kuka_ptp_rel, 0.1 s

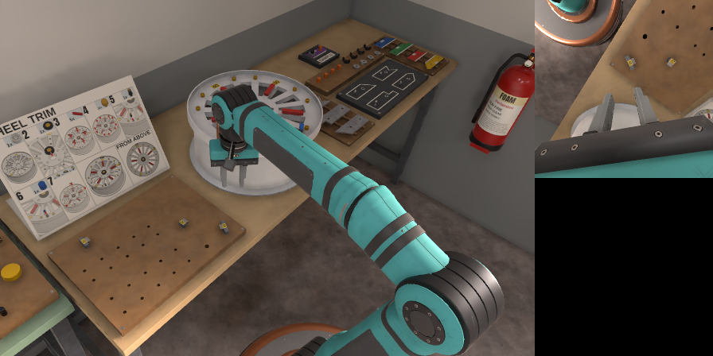R joints 6 -19 113 0 86 28, 460 -43 163, 0 0 -100, 57 82 0, 32. Base. Camera -105 459 919, 48 -53 -70, -69 -72 8

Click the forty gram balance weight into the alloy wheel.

PTP_REL {A1 -0.87, A2 0.11, A3 2.40, A4 0.25, A5 -2.28, A6 -2.28}
